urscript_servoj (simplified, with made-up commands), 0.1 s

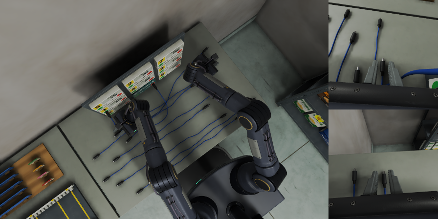R joints -7 52 -7 66 -62 77 114, 611 -349 53, 3 -70 -71, -100 -4 0, 22. L joints -21 63 -16 55 -48 87 119, 613 232 37, -4 71 -71, 100 6 0, 22. Torso joints 446. Base. Camera 436 59 1260, 11 -6 -99, -60 -80 -2
right: servoj([-0.1297, 0.9031, -0.1240, 1.1433, -1.0773, 1.3515, 1.9818])
right: rq_move(205)
left: servoj([-0.3651, 1.1082, -0.2766, 0.9549, -0.8364, 1.5129, 2.0808])
left: rq_move(205)
set_torso([0.446])
set_base([0.000, 0.000, 0.0000])

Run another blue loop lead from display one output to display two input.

right: servoj([-0.1235, 0.9214, -0.1310, 1.1787, -1.0915, 1.3034, 2.0119])
left: servoj([-0.3565, 1.1210, -0.2795, 0.9581, -0.8332, 1.5016, 2.0940])
